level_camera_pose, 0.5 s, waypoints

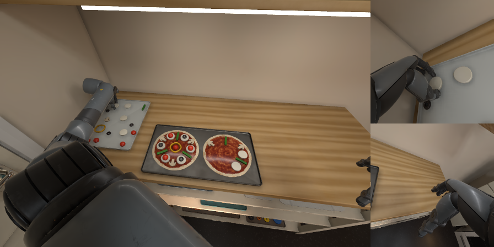R 446 357 129, 0 100 0, 71 0 71, 96, tips 17 -13 122, 29 106 123, 6 107 125, -18 107 121. L -436 571 674, 1 100 0, 26 -1 -96, 21, tips 16 -20 123, 26 -72 125, 6 -44 72, -13 -40 64. Base. Head 38 48. Camera 1451, 0 74 67, 100 0 0
R611589282500600500571500571096t500500500i500500500m500500500r500500500 L391643419501600500526499404021t500500500i500500500m500500500r500500500 B500500500 E500500

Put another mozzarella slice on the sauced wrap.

L391641419501600499526499404006t501495499i499505499m500500495r500500495
